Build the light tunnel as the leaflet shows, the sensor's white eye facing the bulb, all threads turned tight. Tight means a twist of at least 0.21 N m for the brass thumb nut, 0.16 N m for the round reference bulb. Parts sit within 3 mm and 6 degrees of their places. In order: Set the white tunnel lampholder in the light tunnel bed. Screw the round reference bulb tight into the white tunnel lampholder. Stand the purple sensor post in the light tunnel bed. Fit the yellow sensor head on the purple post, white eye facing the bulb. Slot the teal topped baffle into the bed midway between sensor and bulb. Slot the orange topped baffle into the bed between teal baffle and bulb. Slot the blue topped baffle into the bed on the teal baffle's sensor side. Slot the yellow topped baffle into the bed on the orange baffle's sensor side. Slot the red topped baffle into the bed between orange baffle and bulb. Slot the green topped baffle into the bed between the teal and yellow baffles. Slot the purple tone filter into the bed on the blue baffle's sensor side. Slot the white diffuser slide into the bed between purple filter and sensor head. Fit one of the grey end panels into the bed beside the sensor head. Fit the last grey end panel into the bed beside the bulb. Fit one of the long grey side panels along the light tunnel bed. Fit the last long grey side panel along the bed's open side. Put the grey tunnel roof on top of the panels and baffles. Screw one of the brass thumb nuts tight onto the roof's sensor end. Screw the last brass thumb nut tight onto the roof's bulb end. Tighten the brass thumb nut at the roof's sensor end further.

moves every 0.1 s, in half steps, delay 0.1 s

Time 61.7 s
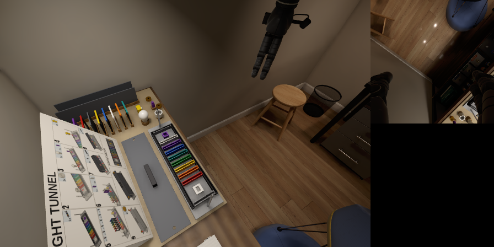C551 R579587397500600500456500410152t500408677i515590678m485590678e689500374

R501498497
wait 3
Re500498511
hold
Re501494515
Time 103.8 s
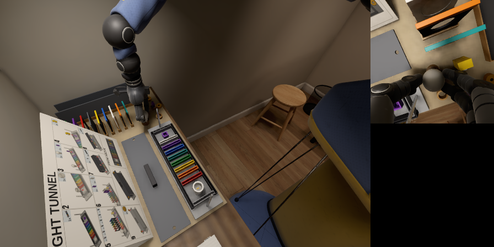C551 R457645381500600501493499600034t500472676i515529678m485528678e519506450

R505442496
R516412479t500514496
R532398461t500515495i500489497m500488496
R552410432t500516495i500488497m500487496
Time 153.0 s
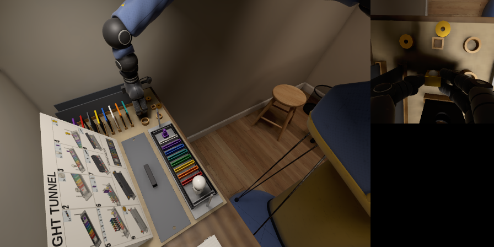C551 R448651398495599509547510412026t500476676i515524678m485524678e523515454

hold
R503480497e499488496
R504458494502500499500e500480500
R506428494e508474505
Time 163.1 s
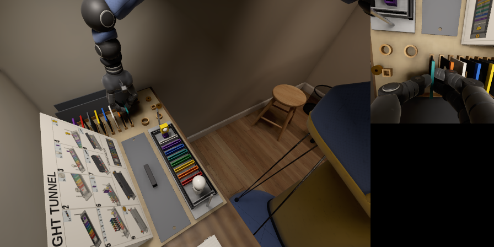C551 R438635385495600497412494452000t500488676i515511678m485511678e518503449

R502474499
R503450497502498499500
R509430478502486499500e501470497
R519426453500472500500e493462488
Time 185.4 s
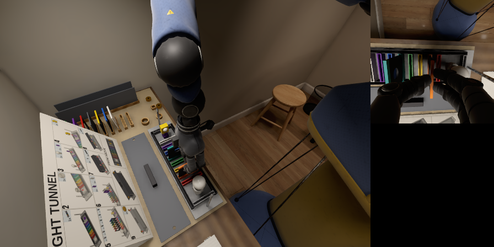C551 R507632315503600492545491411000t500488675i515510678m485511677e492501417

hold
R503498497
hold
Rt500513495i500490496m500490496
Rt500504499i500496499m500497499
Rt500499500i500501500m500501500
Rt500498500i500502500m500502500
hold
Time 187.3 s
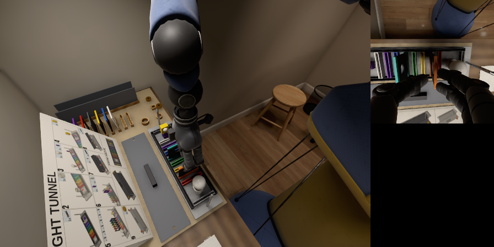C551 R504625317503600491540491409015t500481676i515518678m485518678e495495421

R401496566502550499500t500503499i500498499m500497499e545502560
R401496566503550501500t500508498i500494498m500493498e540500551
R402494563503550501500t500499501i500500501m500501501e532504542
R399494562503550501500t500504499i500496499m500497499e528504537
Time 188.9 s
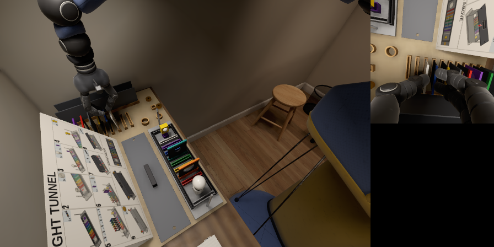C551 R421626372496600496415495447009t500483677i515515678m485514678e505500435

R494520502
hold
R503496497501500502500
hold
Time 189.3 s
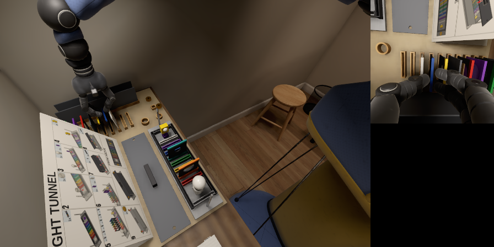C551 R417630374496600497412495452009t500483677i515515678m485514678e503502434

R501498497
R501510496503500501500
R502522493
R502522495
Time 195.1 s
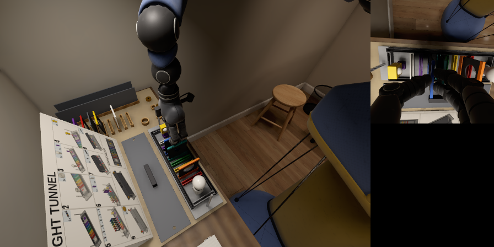C551 R494629339504600492547491412000t500488676i515511678m485511678e510497440

R502508499
R504508499
R504508499
R501508497
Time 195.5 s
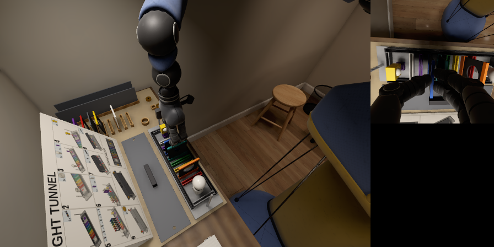C551 R494631340504600492547491412000t500488676i515511678m485511678e510498440

R501504497
hold
hold
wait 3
R503500497
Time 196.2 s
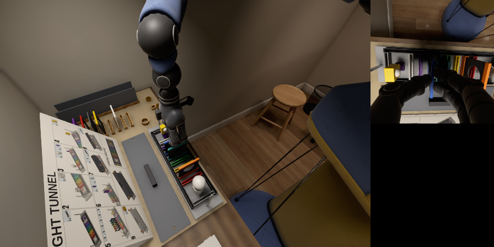C551 R494632340504600492547491412000t500489676i515511678m485511678e509499440

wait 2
Rt500514494i500489495m500489495
Rt500505498i500496498m500496498
Rt500499500i500501500m500501500
Rt500498500i500502500m500502500
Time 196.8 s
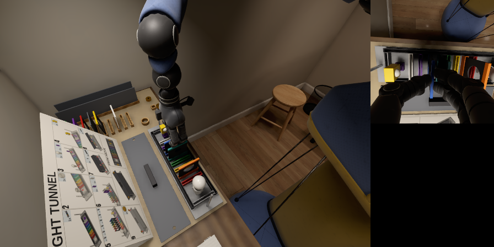C551 R494632339504600492547491412001t500488676i515511678m485512678e509499440

Rt500497500i500503500m500503500
hold
hold
Ri500503501m500503501
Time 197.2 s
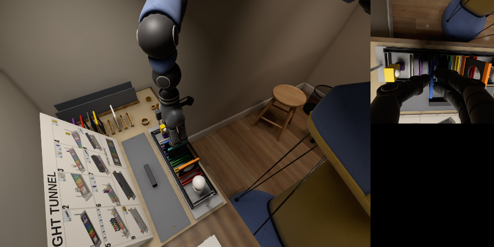C551 R494632340504600492547491412005t500485677i515512677m485513677e509499440

R503498497i500504501
Rm500504501
Ri500505501
hold
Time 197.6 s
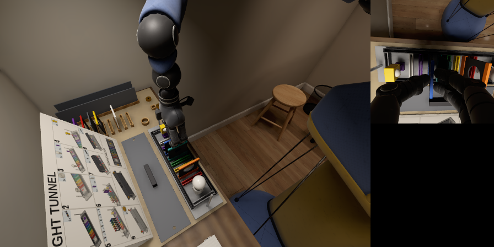C551 R494632340504600492547491412006t500484676i515513677m485513677e509499440

Ri500505502
R503498497t500497500i500509502m500508501
R503494497t500496500i500510502m500509501
R503488497i500511502m500510502
R505480496i500510502
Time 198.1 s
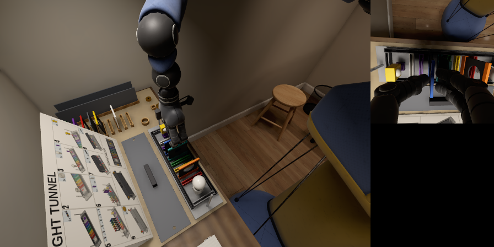C551 R493631340504600492547491412013t500482677i515517678m485518677e510499440

R501472497500502500500t500499500e508482504
R479466506500514500500
R450466516502528499500t500503500i500496499m500495499
R417478528502544499500i500492499m500493499
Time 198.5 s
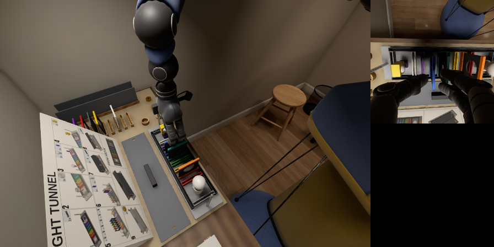C551 R490626341503600492541491409022t500480677i515525679m485524679e511495441

R392490537503558501500m500493499e510500511
R381496541503566501500i500494499m500495499e501504502
R378496540503566501500t500504499i500497499m500497499e495506498
R380496539501566502500t500501500i500498500m500498500e490506491
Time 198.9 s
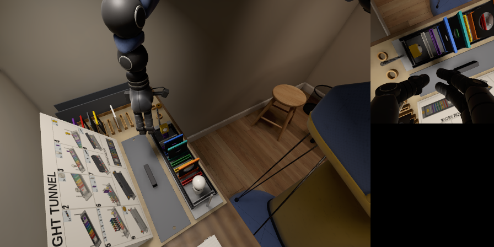C551 R467624349500600492499492400011t500483676i515517678m485516678e512495442

R380498539501566502500t500503499i500497499m500497499e483510483
R380494539503566501500t500498500i500499500m500499500e477510478
R380496539503566501500e470514470
R381500541503566501500t500498501e469514469
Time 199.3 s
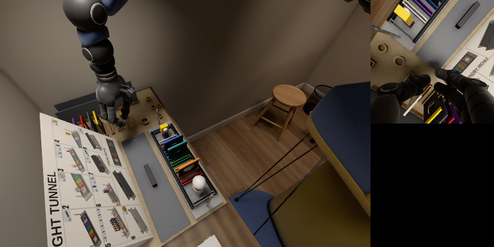C551 R440624358498600494452494412007t500485676i515515678m485514677e509496439

R382502539503564501500e465514462
R393504535503558501500
R410506528501548502500
R443520519501534502500
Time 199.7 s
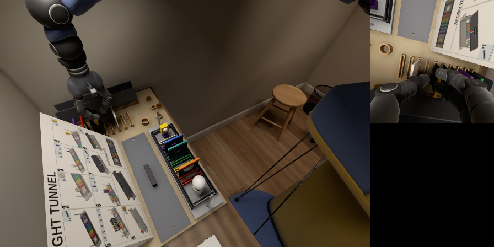C551 R416625367497600496419495442009t500484677i515515678m485515678e501498430

R469528509501518504500
R490520502503508503500
R499504498
R503498497501500502500
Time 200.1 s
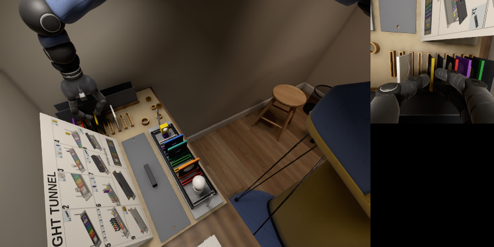C551 R409630370496600498412495453009t500484677i515515678m485515678e498503426

R503498497
R503500497
R503510497500498500500
R506522498e497512497
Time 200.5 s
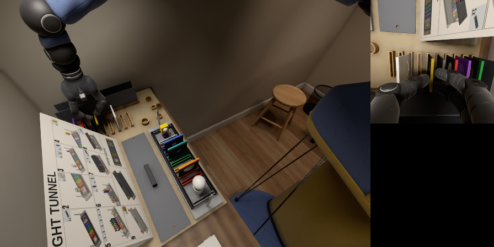C551 R409630370495600498412495453009t500484677i515515678m485515678e498503426

R506522498e497510497
R504514499
hold
R501504497i500502501m500502501
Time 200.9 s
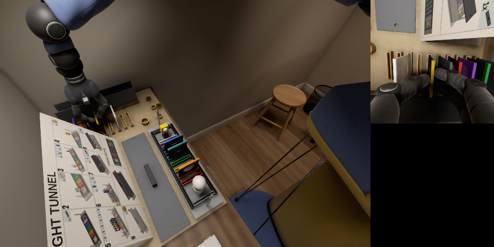C551 R410634370495600498412495452007t500484677i515513677m485513677e497504426

hold
R501502497500500500500t500505500i500498501m500498501
Ri500498501m500498501
Rt500503500i500497501m500497501
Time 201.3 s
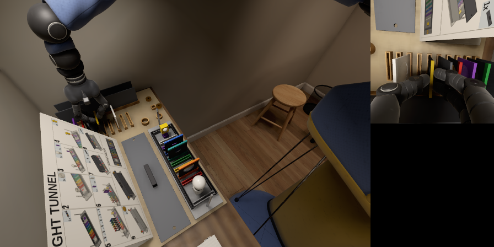C551 R410635370495600497412494452004t500485677i515511677m485512677e497505426

Rt500504498i500499499m500499499
Rt500511494i500494497m500494497
Rt500518490i500489494m500489494
Rt500519491i500488495m500488495
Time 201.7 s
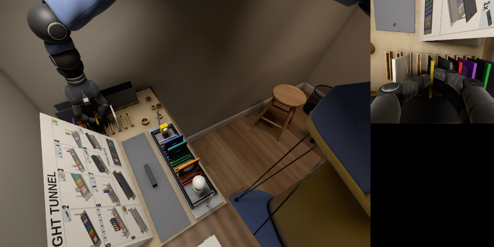C551 R410635369495600497412494452001t500486676i515510677m485510677e497505426

Ri500488495m500488495
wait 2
R502474499
R504444499500498500500
R511406494500494500500
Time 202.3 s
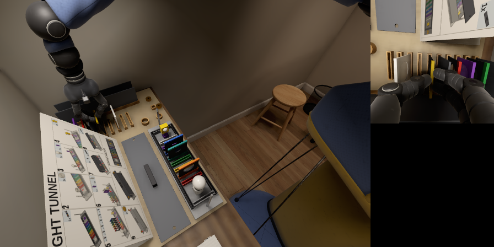C551 R410632370495600497413494452000t500487676i515510677m485510677e498504427

R524384489502490499500e517442511
R543378478502482499500e523438515
R565390468500470500500e526448520
R588414455499458498500e530460525
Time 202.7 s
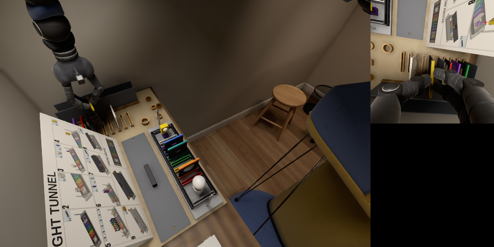C551 R416609366494600497418493443000t500487676i515510677m485510677e502493431

R603436450499450498500e530468525
R612462444501446497500e525480523
R617476440501444497500e520488520
R620488439499442498500e516494515
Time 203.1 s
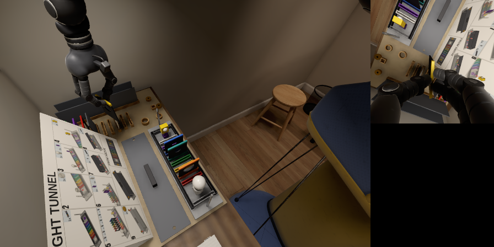C551 R438597355496600495444493417000t500487676i515510677m485510677e510485437

R620496439499442498500e513496512
R620500439499442498500e509494507
R620500439499442498500
R620504437499442496500
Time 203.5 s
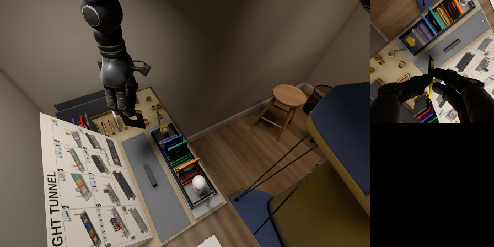C551 R463597343498600493483493402000t500487676i515510677m485510677e513483439

R620510437499442496500e488502490
R616524439499444496500e481502482
R609536443499448496500
R592550454499456496500
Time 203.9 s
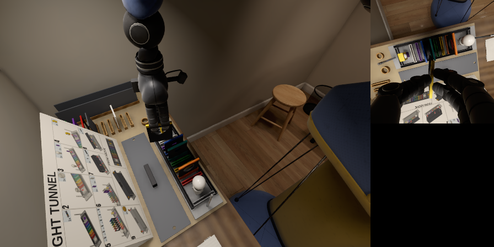C551 R487600330501600493524493403000t500487676i515510677m485510677e510481436

R573558461497466499500
R552572473497476499500e472548481
R536580481499484498500e472550482
R519572489499492498500e481548490
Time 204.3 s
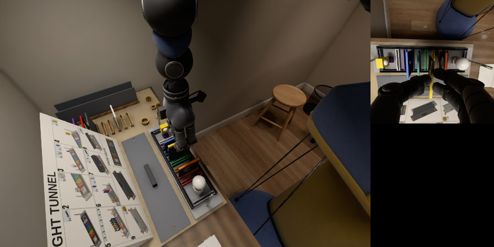C551 R500614323504600493545492411000t500487676i515510677m485510677e502488429

R511556494e491542499
R506528498
R504508499
hold
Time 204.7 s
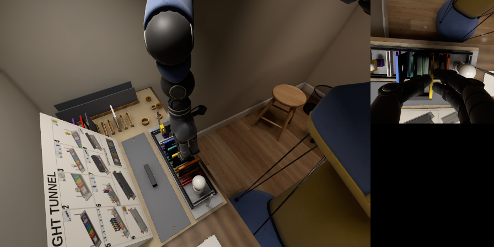C551 R502625322505600493547491412000t500487676i515510677m485510677e498496426

hold
R504498499t500517492i500487494m500487494
R505500496
R509502495498500501500
R510502492
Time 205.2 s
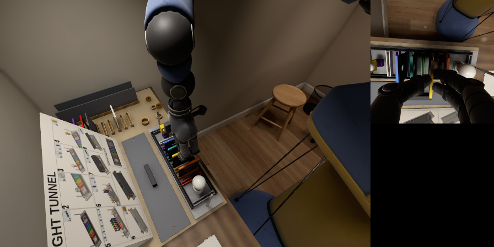C551 R502625322505600493547491412000t500487676i515510677m485510677e498496426

R511504494
R509506495499500498500
R505508496
R501508497
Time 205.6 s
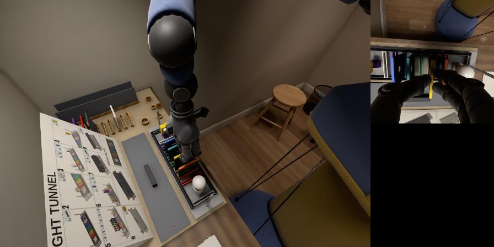C551 R504626321505600492547490412000t500487676i515510677m485510677e498498426

R501508497
R503508497
R504508499
R502508499
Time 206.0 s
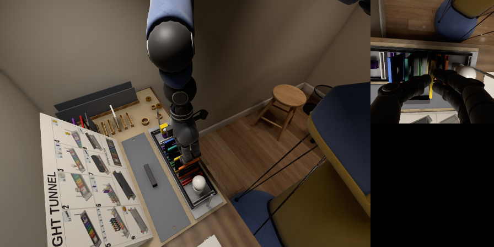C551 R504629321505599491547490412000t500487676i515510677m485510677e497499425

R501508497
R501508497
R501508497
R504504499
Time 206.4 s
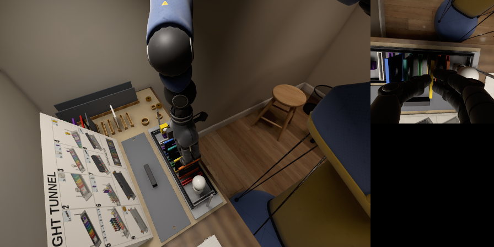C551 R504631321505599492547490412000t500487676i515510677m485510677e497501425

hold
R501498497
hold
hold
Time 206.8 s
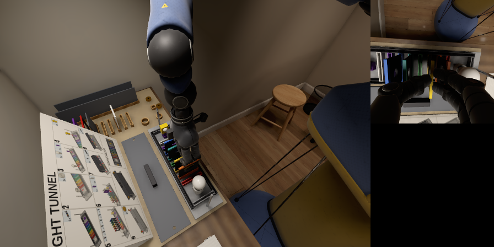C551 R504632321505599492547490412000t500487676i515510677m485510677e497502425

hold
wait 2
Rt500510496i500492497m500492497
Rt500502499i500499499m500499499
Rt500499500i500501500m500501500
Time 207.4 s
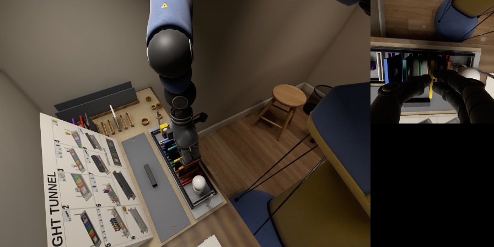C551 R504632321505600492547490412000t500487676i515510677m485510677e497502425

Rt500499500i500502500m500502500
Ri500501500m500501500
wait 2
R504494499t500496500i500504500m500503500
R504486499t500495500m500504500
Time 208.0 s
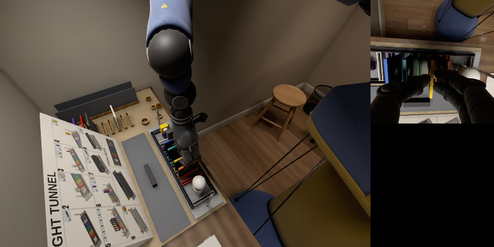C551 R504632321505599491547490412005t500485676i515513677m485513677e497502425

R504478499
R498472501500502500500i500503501m500503501
R481468511500510500500
R458468526501520502500t500503500i500499501m500499501
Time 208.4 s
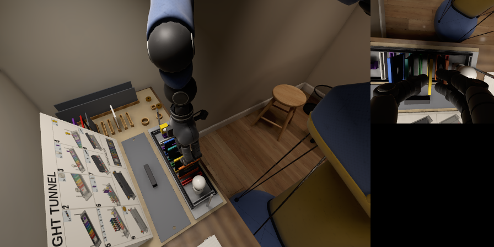C551 R503628321505599491547490412013t500481676i515516677m485516677e498500426

R430476547501532502500t500505498i500497499m500498499
R407488561502544499500t500503500i500498500m500498500e545496554
R395496568502548499500t500505498i500496498m500495498e541498549
R392496567503550501500t500499501i500500501m500499500e533502539
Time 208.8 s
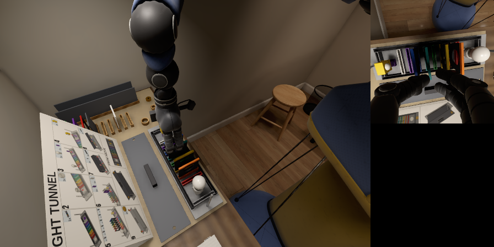C551 R489624331503600491526490404009t500484675i515515677m485515677e505497435

R394496566503550501500t500503499i500497499m500497499e526506531
R394496566503550501500t500497501i500502501m500502501e518508521
R394496566503548503500t500498501i500501500e511508513
R394498564503548503500t500498501i500501501e504508505
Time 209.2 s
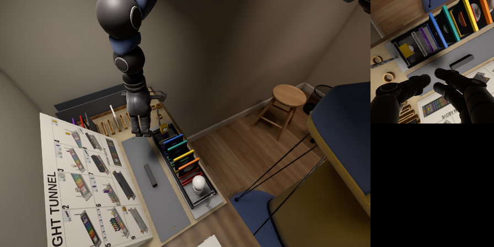C551 R466623346501600491489491401005t500486675i515514677m485513677e511498441

R391498557503550501500e494508496
R385496546503552501500e480506480
R379494531503552501500e465504464
R375496518503550501500e454508451
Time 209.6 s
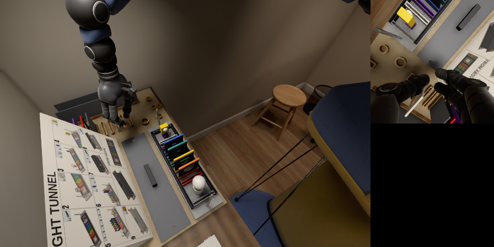C551 R442624359498600493454493412009t500484676i515515678m485515678e509499440

R373496508503550501500e445512437
R375500501503550501500e442516429
R384504497503546503500e444522427
R397510497503540503500e448524427
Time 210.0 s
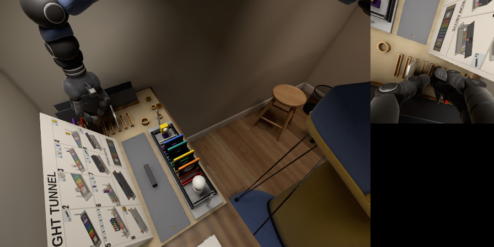C551 R414624363497600495425494435009t500484676i515515678m485515678e499500427

R432522495501526502500
R466532495501514502500
R490522497
R501506496
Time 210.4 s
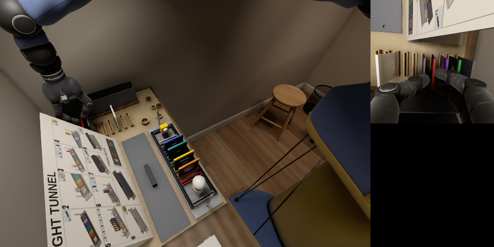C551 R398629364496600497412495452009t500484676i515515678m485515678e491505416

hold
hold
hold
hold
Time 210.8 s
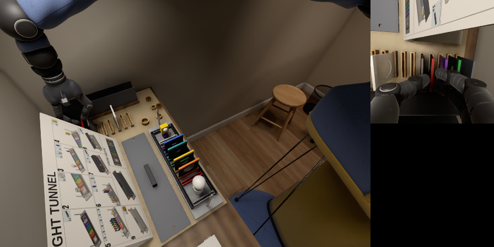C551 R398630363495600497412494452009t500484676i515515678m485515678e491506416

R501510496
R499522496503500501500
R499524496
R501514496
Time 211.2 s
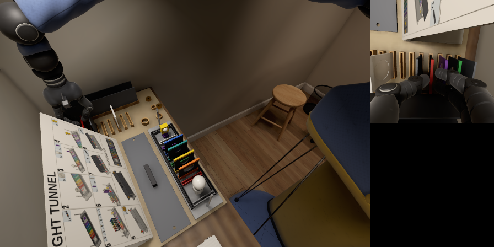C551 R397633363495600498412495452009t500484676i515515678m485515678e490507415

R503504497
R504498499
hold
Rt500504500i500496500m500497500
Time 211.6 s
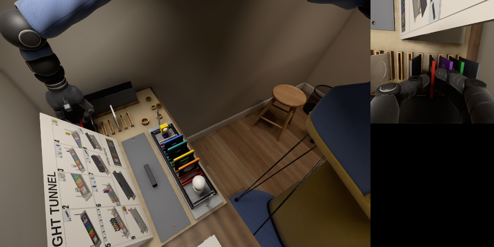C551 R397635363495600498412495452009t500484676i515515678m485515678e489509414

Ri500495500m500496500
Rt500504500i500495500m500496500
Rt500499500i500499500m500495500
Rt500504498i500497498m500498499
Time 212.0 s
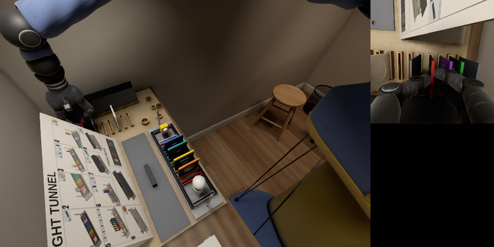C551 R397635363495600498412495452004t500486677i515512679m485512678e489509414

Rt500511495i500491496m500493497
Rt500518492i500486494m500489495
Rt500519491i500485494m500487494
hold
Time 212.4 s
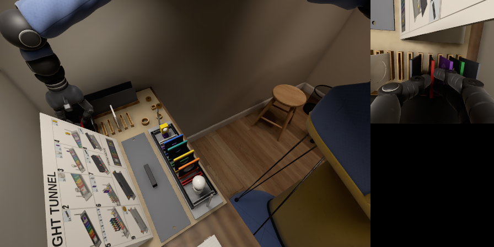C551 R397635363495600498412495452001t500488676i515511678m485511678e489509414

Rm500487494
hold
hold
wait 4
R504470499
